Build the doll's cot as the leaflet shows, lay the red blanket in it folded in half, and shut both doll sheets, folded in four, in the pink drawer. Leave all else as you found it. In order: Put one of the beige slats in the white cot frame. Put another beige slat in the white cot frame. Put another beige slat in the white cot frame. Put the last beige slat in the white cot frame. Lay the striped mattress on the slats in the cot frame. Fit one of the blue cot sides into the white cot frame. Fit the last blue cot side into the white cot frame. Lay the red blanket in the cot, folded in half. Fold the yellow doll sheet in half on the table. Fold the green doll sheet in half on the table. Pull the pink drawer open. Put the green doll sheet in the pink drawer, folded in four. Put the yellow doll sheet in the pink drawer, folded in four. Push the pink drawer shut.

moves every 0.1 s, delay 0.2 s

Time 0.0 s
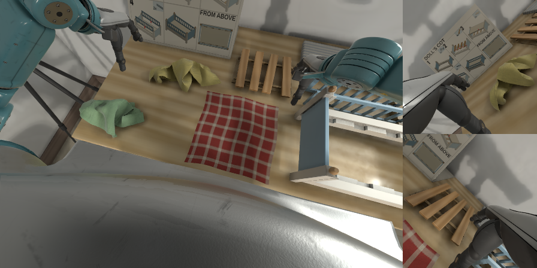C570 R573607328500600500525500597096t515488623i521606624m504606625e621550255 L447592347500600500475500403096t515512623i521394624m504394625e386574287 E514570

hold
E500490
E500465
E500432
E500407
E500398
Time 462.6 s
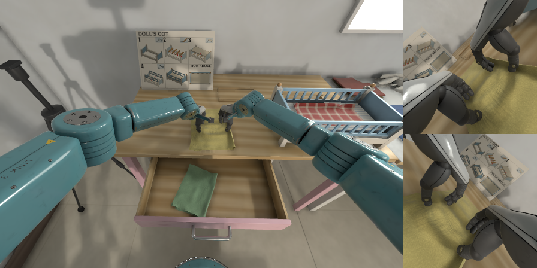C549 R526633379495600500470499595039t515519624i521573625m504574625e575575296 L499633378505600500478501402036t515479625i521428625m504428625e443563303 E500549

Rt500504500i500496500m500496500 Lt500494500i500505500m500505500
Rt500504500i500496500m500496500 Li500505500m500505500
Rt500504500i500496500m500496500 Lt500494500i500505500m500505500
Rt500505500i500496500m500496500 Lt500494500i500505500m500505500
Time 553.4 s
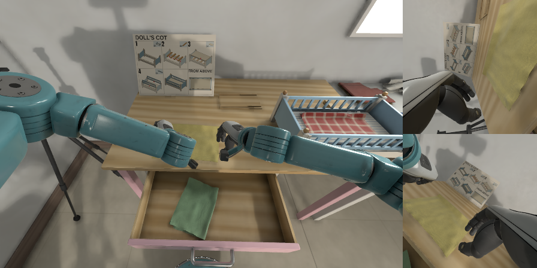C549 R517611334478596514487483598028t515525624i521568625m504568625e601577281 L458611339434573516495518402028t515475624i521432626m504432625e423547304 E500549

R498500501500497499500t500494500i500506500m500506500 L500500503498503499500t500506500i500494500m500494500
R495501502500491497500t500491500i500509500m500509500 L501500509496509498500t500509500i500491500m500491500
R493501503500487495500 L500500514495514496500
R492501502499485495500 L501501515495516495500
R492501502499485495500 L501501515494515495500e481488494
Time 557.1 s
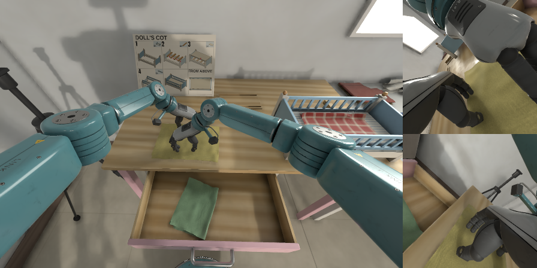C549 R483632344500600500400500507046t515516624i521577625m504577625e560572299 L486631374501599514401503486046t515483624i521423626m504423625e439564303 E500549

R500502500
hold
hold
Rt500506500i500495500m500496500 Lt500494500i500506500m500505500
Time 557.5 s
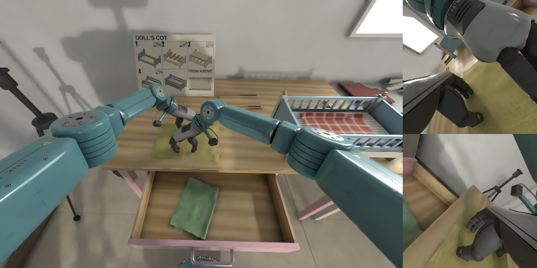C549 R483633345500600500400500507046t515516624i521577625m504577625e559573299 L486633374501599514401503487046t515484624i521423626m504423625e443565303 E500549

hold
Rt500506500m500496500 Li500506500m500505500
Rt500505500i500495500m500496500 L500501500t500495500i500506500m500505500
Rt500505500i500495500m500496500 Li500506500m500505500
Rm500496500 Lt500496500i500506500m500505500
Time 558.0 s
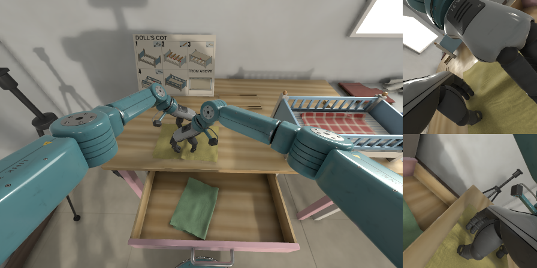C549 R483633345500600500400500507038t515520624i521573625m504573625e560573299 L486633374501599514401503487037t515479624i521428626m504427625e443564303 E500549

Rt500505500i500495500m500496500 Lt501495500i500506500m500505500
Rt500505500i500495500m500496500 Li500506500m500505500
Rt500505500i500495500m500496500 Lt500495500i500507500m500505500
Rt500506500i500495500m500496500 Lt500495500i500507500m500505500
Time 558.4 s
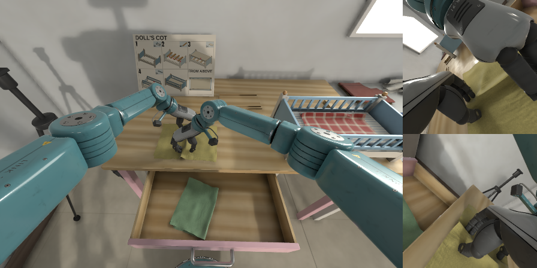C549 R483633345500600500400500507030t515524625i521568625m504569625e560573299 L486633374501599514401503487027t515476624i521435626m504433625e442565303 E500549

Rt500506500i500495500m500496500 Lt500495500i500507500m500505500
Rt500506500i500495500m500496500 Lt500495500i500507499m500505500
Rt501506500i500494500m500496501 Lt500495500i500508499m500505500
Rt501507499i500494499m500496500 Lt500495500i500507499m500505500
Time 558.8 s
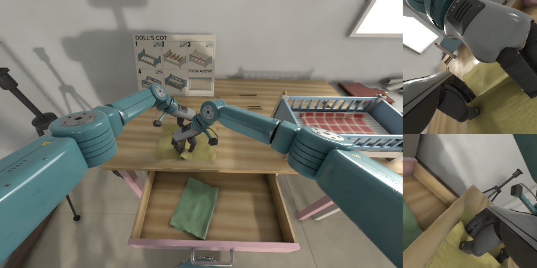C549 R483633345500600500400500507019t515529625i521563626m504564625e559573299 L486633374502599514401503487014t515470625i521442626m504439625e442565303 E500549

Rt500507499i500494500m500495500 Lt500494500i500506499m500505500
Rt500507500i500494500m500494500 Lt500494500i500506499m500505500
Rt500505500i500495500 Lt500493500m500506500
Rt500505500i500493499m500494500 Lt500497499m500506499
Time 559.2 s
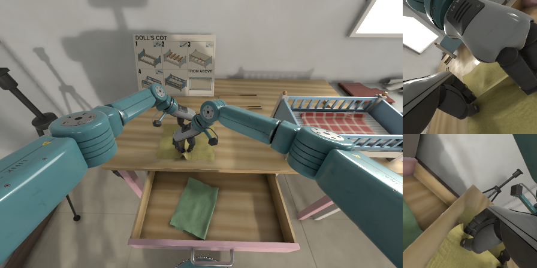C549 R483633345500600500400500507008t515534625i521557625m504559625e559573299 L486633374501599514401503487004t515466625i521448626m504445626e442565303 E500549

Rt500508499i500493498m500494499 Lt500494498i500502499
Rt500507499m500494499 Lt502480494i498511496m500506497
Rt500504499i499498499m500493499 Lt504466486i497518491m501509494
Rt501510497i499495498m500496498 Lt505457479i497525486m501512492
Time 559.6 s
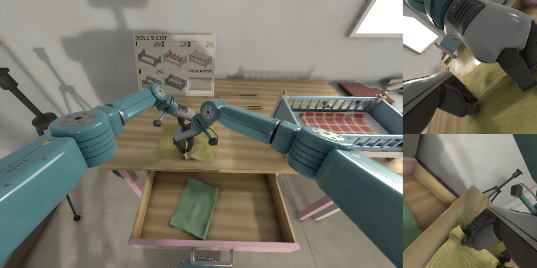C549 R483633345500600500400500507001t515537626i522552626m504554626e559573299 L486633374501599514401503487001t515466626i521451625m504450626e442564303 E500549

Rt502521492i498488495m501493496 Li497526486m501512493
Rt504532487i498481492m501491494
Rt504534484i497479490m501489493
hold
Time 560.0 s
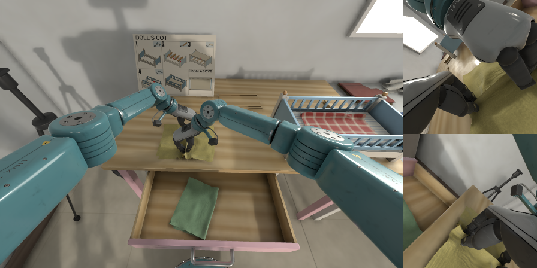C549 R483633345500600500400500507000t514537626i521552626m504553626e560573299 L486633374501599514401503486000t515464625i521450626m506450625e442564303 E500549

Rm501488494
hold
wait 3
R501499500 L500498500
R501494500 L500493500
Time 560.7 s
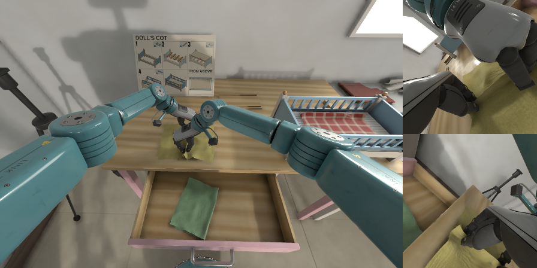C549 R483632345500600500400500507000t515537626i522551626m503553626e560573299 L486633374501599514401503486000t515464625i521449626m507450625e442564303 E500549

R500490500 L500490501
R500488500 L500489500
R500489500e504492503 L500488499
R500489500e504492503 L500488500
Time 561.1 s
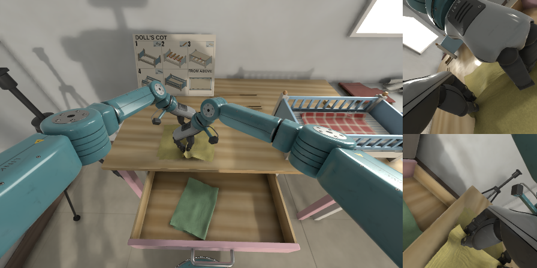C549 R483630344500600500400500507000t515537626i522550626m503553626e560571299 L485630374501599514401503487000t515463625i521449626m507450626e439563303 E500549

R500489500e503493502 L500489500
R500490500 L500490500
R500494500 L500493500
R500498500
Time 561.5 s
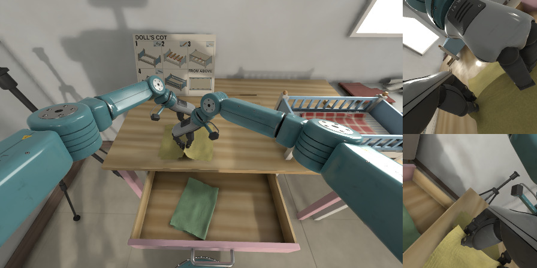C549 R483625344500600500400500507000t515537626i522550626m503553626e562568300 L486625374501599514401503487000t515463625i521449626m507450626e435560304 E500549

hold
hold
R500494500 L500495500
R500488500 L500489499
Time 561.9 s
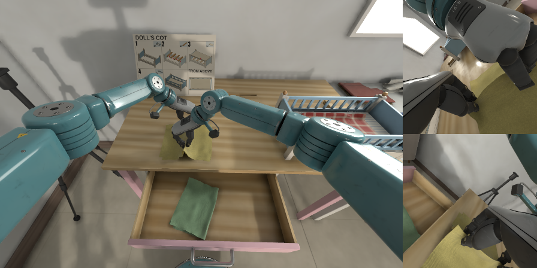C549 R483624345500600500400500507000t515537626i522550626m503553626e562568301 L485624374501599514401503487000t515463625i521449626m507450626e434559304 E500549

R500486500 L500486499
R500487500 L500486499e493488502
R500486500 L500486500
R500486500 L500486500
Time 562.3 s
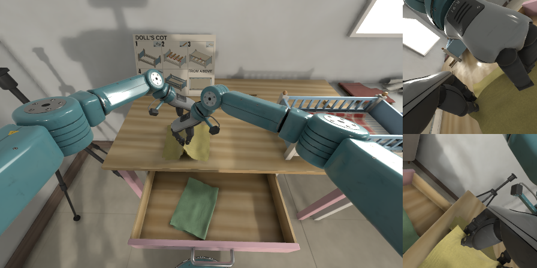C549 R483619345500600500400500507000t515537626i522550626m503553626e563566301 L486619374501599514401503487000t515463625i521449626m507450626e432557304 E500549

R500486500 L500487499
R500486499 L500486499
R500486499 L500486499
R500487499 L500486499
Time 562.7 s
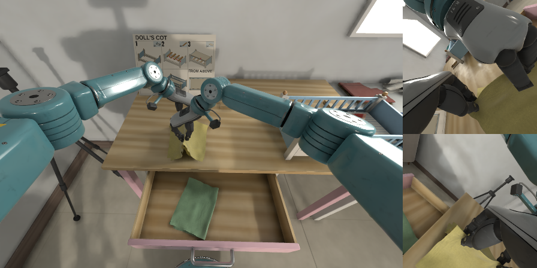C549 R483613344500600500400500507000t515537626i522550626m503553626e564563302 L486613373501599514401503487000t515463625i521449626m507450626e429553305 E500549

R500486499 L500486499
R500485498 L500485498
R500484497 L500485497
R500484497 L500484496
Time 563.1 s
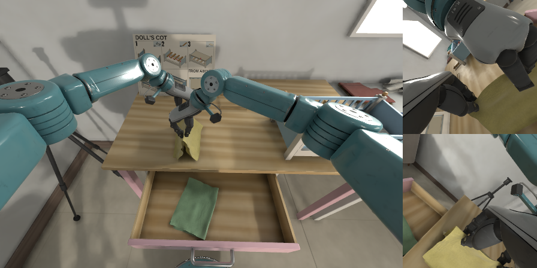C549 R483607344500600500400500507000t515537626i522550626m503553626e565561303 L486607373501599514401503487000t515463625i521450626m507450626e427550305 E500549

R500484497e503489502 L500484496
R500485497 L500484496
R500485496 L500484497
R500485496 L500486497
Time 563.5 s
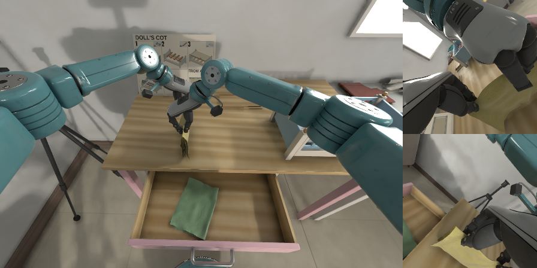C549 R483601343500600500400500507000t515537626i522550626m503553626e566557303 L486601372501599514401503486000t515463625i521450626m507450626e424546305 E500549

R500491498 L500491498
R500497499
hold
hold
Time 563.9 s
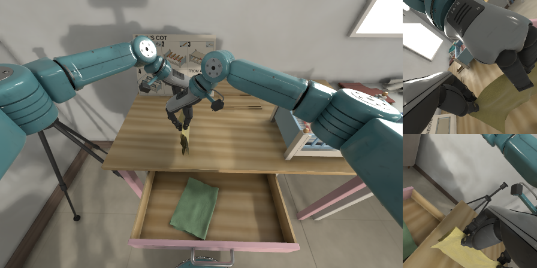C549 R483596342500600500400500507000t515537626i522550626m503553626e567554304 L486596370501599514401503486000t515463625i521450626m507450626e422543304 E500549

hold
hold
hold
hold
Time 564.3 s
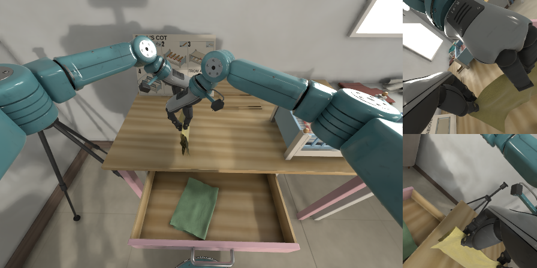C549 R483596341500600500400500507000t515537626i522550626m503553626e567554304 L486596370501599514401503486000t515463625i521450626m507450626e422543304 E500549

hold
hold
hold
hold
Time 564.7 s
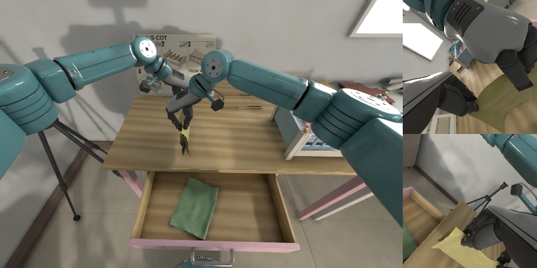C549 R483596341500600500400500507000t515537626i522550626m503553626e567554304 L486596370501599514401503487000t515463625i521450626m507450626e422543304 E500549

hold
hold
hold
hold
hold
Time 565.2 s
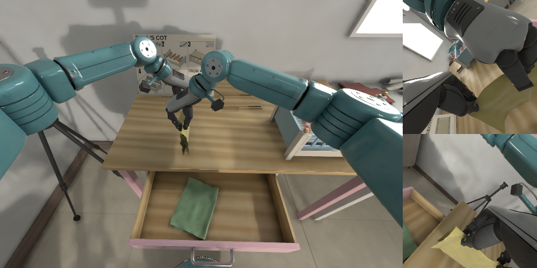C549 R483596341500600500400500507000t515537626i522550626m503553626e567554304 L486596370501599514401503487000t515463625i521450626m507450626e422543304 E500549

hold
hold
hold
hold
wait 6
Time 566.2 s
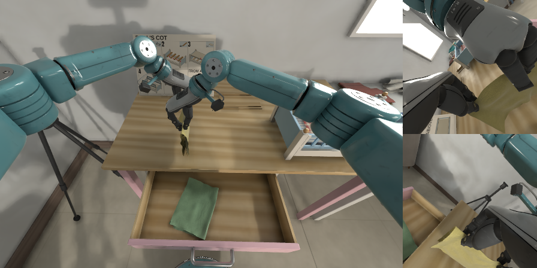C549 R483596341500600500400500507000t515537626i522550626m503553626e567554304 L486596370501599514401503487000t515463625i521449626m507450626e422543304 E500549

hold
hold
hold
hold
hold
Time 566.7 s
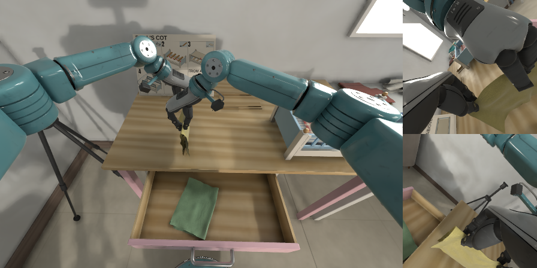C549 R483596341500600500400500507000t515537626i522550626m503553626e567554304 L486596370501599514401503487000t515463625i521449626m507450626e422543304 E500549

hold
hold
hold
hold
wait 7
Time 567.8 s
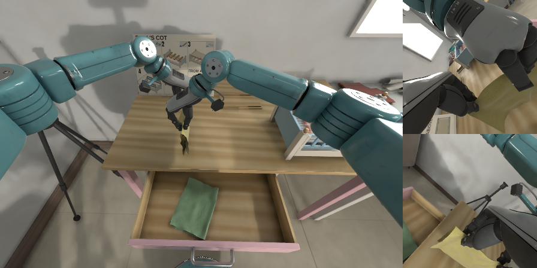C549 R483596341500600500400500507000t515537626i522550626m503553626e567554304 L486596370501599514401503487000t515463625i521449626m507450626e422543304 E500549

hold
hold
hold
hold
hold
